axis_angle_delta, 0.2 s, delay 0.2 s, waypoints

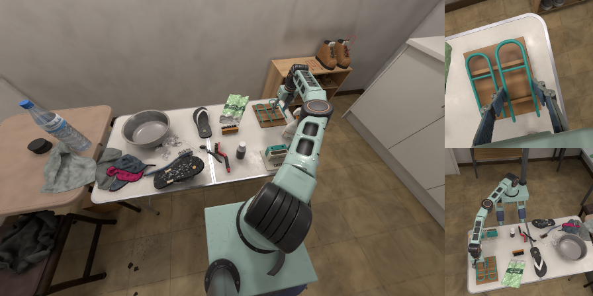R 672 -356 57, 14 -1 -99, 2 -100 1, 66. Base. Camera -10 124 729, 55 -9 -83, -16 -99 0

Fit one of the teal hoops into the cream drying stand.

position: -0.5 -0.6 4.5; rotation: 0.66 0.75 0.06 0.3; gripper: 6.5
base: 0.0 0.0 0.0
